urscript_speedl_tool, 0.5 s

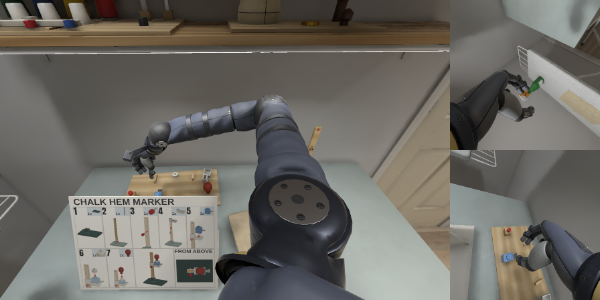R -286 502 489, -4 100 -6, -84 0 55, 34, tips 15 22 124, 23 71 125, 7 71 125, -10 40 66, -22 39 60. L -576 328 85, -85 37 -38, 21 -43 -88, 38, tips 15 -20 125, 24 -73 125, 6 -73 125, -10 -40 66, -22 -39 59. Base. Head -63 39. Camera 1456, 0 63 78, 100 0 0

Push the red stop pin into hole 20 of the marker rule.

speedl(in_tool([0.030, 0.124, 0.104, 0.01, -0.05, 0.05]), a=5) # right
rq_move(165) # right
set_thumb([0.000, 0.000, 0.000]) # right
set_index([0.000, 0.000, 0.000]) # right
set_middle([0.000, 0.000, 0.000]) # right
set_ring([0.000, 0.000, 0.000]) # right
set_little([0.000, 0.000, 0.000]) # right
speedl(in_tool([0.000, 0.000, 0.000, 0.00, 0.00, 0.00]), a=5) # left
rq_move(152) # left
set_thumb([0.000, 0.000, 0.000]) # left
set_index([0.000, 0.000, 0.000]) # left
set_middle([0.000, 0.000, 0.000]) # left
set_ring([0.000, 0.000, 0.000]) # left
set_little([0.000, 0.000, 0.000]) # left
set_base([0.000, 0.000, 0.000])
set_head([0.00, 0.00])
